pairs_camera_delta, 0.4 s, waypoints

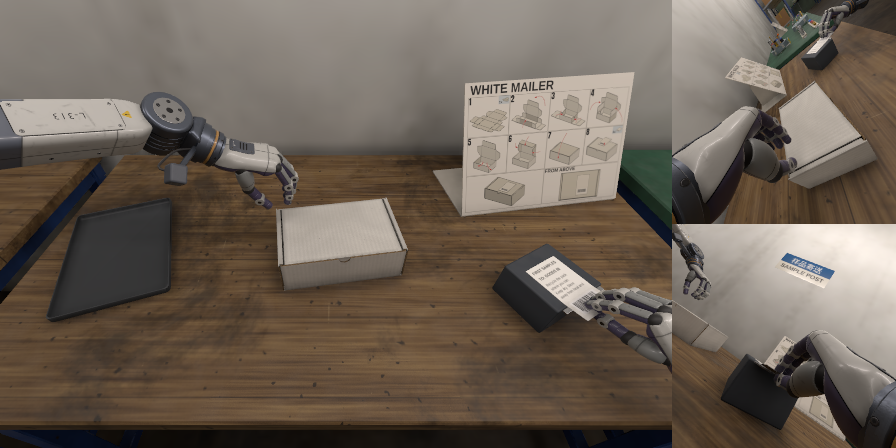R 421 137 522, -42 -23 88, -24 -91 -35, 0, tips 15 41 124, 21 54 125, 4 53 126, -13 52 122, -28 50 109. L -112 -46 612, 23 63 74, -95 30 4, 22, tips 15 -28 125, 21 -65 126, 4 -65 125, -13 -66 121, -27 -68 110. Base. Head 0 45. Camera 547, 0 -71 -71

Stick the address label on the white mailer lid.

R: position x=-10 y=-35 z=-21 rotation rx=-0.2 ry=-0.4 rz=-0.3 thumb thumb_x=+1 thumb_y=+16 thumb_z=-6 index index_x=-1 index_y=-7 index_z=-3 middle middle_x=+0 middle_y=-6 middle_z=-2 ring ring_x=+1 ring_y=-4 ring_z=-2 little little_x=+0 little_y=+0 little_z=+0 | L: position x=+0 y=+0 z=+0 rotation rx=+0.0 ry=+0.1 rz=-0.4 thumb thumb_x=+0 thumb_y=+0 thumb_z=+0 index index_x=+0 index_y=-1 index_z=-1 middle middle_x=+0 middle_y=-1 middle_z=+0 ring ring_x=+0 ring_y=+0 ring_z=+0 little little_x=+0 little_y=-1 little_z=+0 | base forward=+0 left=-1 turn_left=+0.0
